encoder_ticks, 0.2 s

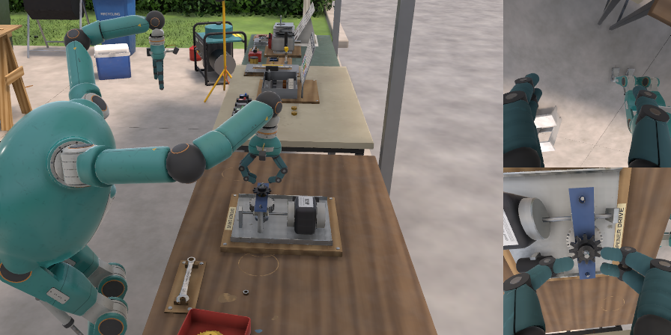R joints 119 69 -68 80 102 -105 -123, 573 -264 142, -6 2 -100, -95 30 6, 33, tips 0 -26 129, 12 25 131, -12 24 131. L joints 72 134 -33 100 -53 99 -85, 349 499 237, 0 0 -100, 0 -100 0, 126, tips 0 75 145, 12 -74 147, -12 -74 147. Torso joints 353. Base. Camera 240 -1543 829, 21 88 -44, 97 -23 0
3402,2839,1278,2954,3210,848,650,33,0,-26,129,12,25,131,-12,24,131,2870,3576,1671,3181,1442,3176,1083,126,0,75,145,12,-74,147,-12,-74,147,353,0,0,2048

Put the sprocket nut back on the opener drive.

3414,2853,1285,2955,3211,829,660,23,0,-21,129,12,20,130,-12,19,130,2870,3576,1672,3181,1443,3176,1084,126,0,75,145,12,-74,147,-12,-74,147,353,0,0,2048
